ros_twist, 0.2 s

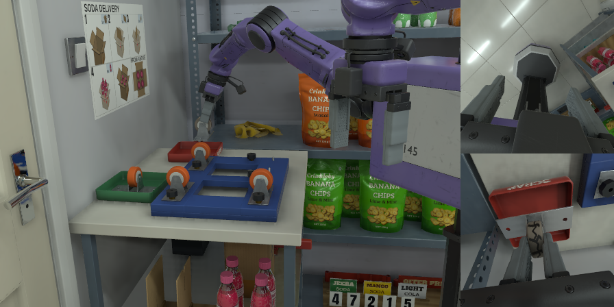R 187 -845 133, 27 -20 -94, 59 81 0, 20. L 355 46 265, 0 0 -100, 0 -100 0, 94. Base. Camera 822 514 447, -45 -85 -28, -88 48 -3

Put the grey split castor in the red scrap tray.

right_twist: {linear: {x: 0.068, y: -0.063, z: -0.061}, angular: {x: 0.05, y: 0.07, z: 0.00}}
right_gripper: {position: 0.000}
left_twist: {linear: {x: 0.000, y: 0.000, z: 0.000}, angular: {x: 0.00, y: 0.00, z: 0.00}}
left_gripper: {position: 0.094}
cmd_vel: {linear: {x: 0.000, y: 0.000}, angular: {z: 0.00}}
